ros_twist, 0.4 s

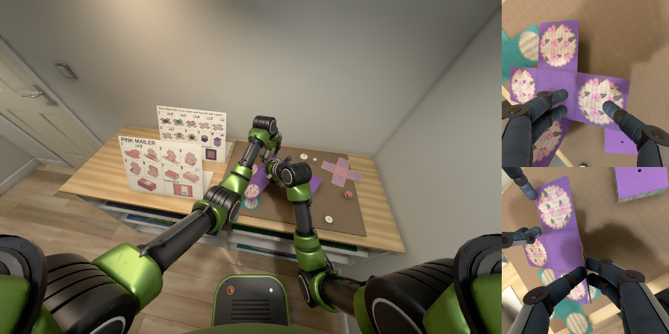R 541 -101 174, 33 -3 -94, -64 -74 -20, 0, tips 0 -6 145, 12 7 147, -12 8 146. L 672 -100 161, -10 3 -99, 69 -72 -9, 45, tips 0 31 145, 12 -31 147, -12 -31 146. Base. Head 0 52. Camera 109 -2 807, 62 0 -79, 0 -100 0

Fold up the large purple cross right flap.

right_twist: {linear: {x: 0.001, y: 0.001, z: 0.000}, angular: {x: 0.00, y: 0.00, z: 0.00}}
right_gripper: {position: 0.000}
right_thumb: {thumb_x: 0.000, thumb_y: 0.000, thumb_z: 0.000}
right_index: {index_x: 0.000, index_y: 0.000, index_z: 0.000}
right_middle: {middle_x: 0.000, middle_y: 0.000, middle_z: 0.000}
left_twist: {linear: {x: 0.001, y: -0.001, z: -0.001}, angular: {x: 0.00, y: -0.01, z: -0.01}}
left_gripper: {position: 0.045}
left_thumb: {thumb_x: 0.000, thumb_y: 0.000, thumb_z: 0.000}
left_index: {index_x: 0.000, index_y: 0.000, index_z: 0.000}
left_middle: {middle_x: 0.000, middle_y: 0.000, middle_z: 0.000}
cmd_vel: {linear: {x: 0.000, y: 0.000}, angular: {z: 0.000}}
head: {pan: 0.00, tilt: 0.00}
